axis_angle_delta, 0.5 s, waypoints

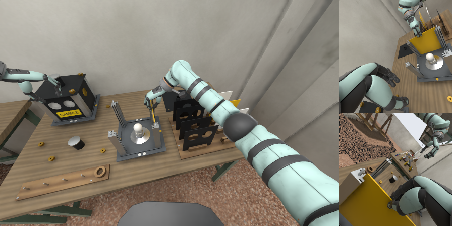R 518 98 995, -4 17 -98, -29 94 18, 0, tips 12 35 103, 17 44 105, 3 44 105. L 438 426 1122, 0 0 -100, -82 57 0, 34, tips 13 -16 104, 18 -63 106, 3 -62 105. Base. Head 2 42. Camera 129 5 1394, 67 2 -74, 3 -100 0

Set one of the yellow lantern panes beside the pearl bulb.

right position: 0.0 -0.1 -1.8; rotation: -0.71 -0.69 -0.14 0.1; thumb: 0.6 3.8 -2.6; index: -0.2 -2.8 -1.8; middle: 0.2 -1.6 -1.1
left position: 0.0 0.0 0.0; gripper: 3.4; thumb: 0.0 0.0 0.0; index: 0.0 0.0 0.0; middle: 0.0 0.0 0.0
base: 0.0 0.0 0.0
head: 0.1 0.0
